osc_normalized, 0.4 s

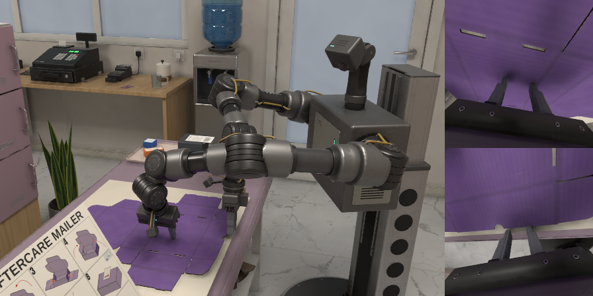R 440 100 24, 5 17 -98, -32 -93 -18, 30. L 643 105 22, -16 -40 -90, 93 -38 1, 44. Base. Camera 629 1265 736, -13 -93 -36, -99 13 1

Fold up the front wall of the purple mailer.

[0.030, -0.014, 0.127, 0.004, -0.002, 0.010, 0.45, 0.000, 0.000, 0.000, 0.000, 0.000, 0.000, 0.18, 0.000, 0.000, 0.000]
